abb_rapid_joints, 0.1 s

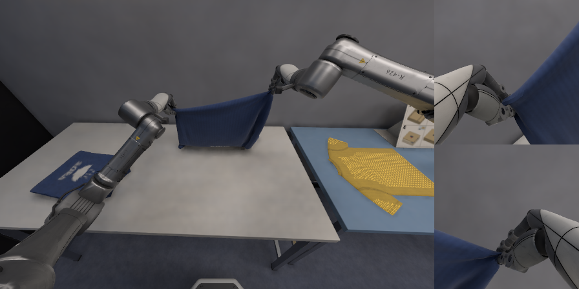R joints 73 70 -51 105 -140 56 -120, 750 -231 406, 59 5 -81, 81 7 59, 0, tips 17 39 135, 26 52 135, 7 56 138, -11 51 131. L joints 37 34 -22 109 16 -58 33, 771 201 292, 57 -14 -81, -78 20 -59, 0, tips 18 -45 134, 26 -56 136, 6 -53 136, -11 -51 131. Torso joints 745. Base. Head 0 42. Camera 140 -1 650, 74 0 -67, 0 -100 0
T_ROB_R: MoveAbsJ [73.0,70.0,-50.9,105.1,-140.4,55.7,-120.4], vmax, fine, tool0;
T_ROB_R: g_MoveTo 0.0;
T_ROB_R: Set_thumb [16.6,39.1,134.9];
T_ROB_R: Set_index [25.7,52.0,135.1];
T_ROB_R: Set_middle [6.6,56.3,137.7];
T_ROB_R: Set_ring [-11.3,51.5,131.3];
T_ROB_L: MoveAbsJ [37.3,33.9,-22.5,108.7,16.2,-58.3,32.7], vmax, fine, tool0;
T_ROB_L: g_MoveTo 0.0;
T_ROB_L: Set_thumb [17.5,-44.5,134.2];
T_ROB_L: Set_index [26.5,-55.6,136.2];
T_ROB_L: Set_middle [6.0,-52.8,136.1];
T_ROB_L: Set_ring [-11.1,-51.0,131.4];
Set_torso [745.1];
Set_base [0.0,0.0,0.0];
Set_head [0.0,41.9];

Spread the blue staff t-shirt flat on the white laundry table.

T_ROB_R: MoveAbsJ [73.5,68.5,-51.5,101.6,-140.4,54.1,-122.0], vmax, fine, tool0;
T_ROB_R: Set_thumb [22.3,81.4,113.3];
T_ROB_R: Set_index [17.9,29.4,123.5];
T_ROB_R: Set_middle [5.3,39.0,128.6];
T_ROB_L: MoveAbsJ [39.0,33.3,-22.7,105.2,16.5,-56.6,31.9], vmax, fine, tool0;
T_ROB_L: Set_thumb [22.8,-83.0,112.9];
T_ROB_L: Set_index [18.5,-30.5,123.5];
T_ROB_L: Set_middle [5.5,-38.9,128.3];
Set_base [-14.4,0.0,0.0];
Set_head [0.0,41.8];
